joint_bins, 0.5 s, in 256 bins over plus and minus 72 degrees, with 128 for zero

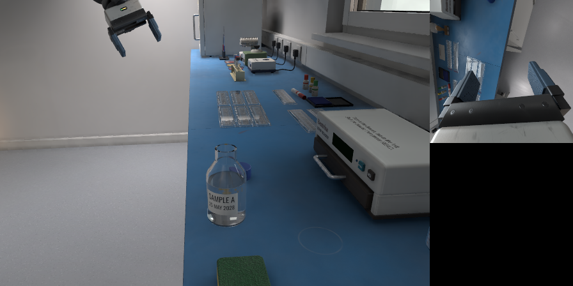R joints -76 -17 70 48 -35 69 -66, 329 813 271, 57 6 -82, -36 -88 -32, 94. Camera 1093 250 356, -62 69 -38, 75 66 -2

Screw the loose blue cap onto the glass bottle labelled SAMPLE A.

134 128 126 130 148 119 111 255
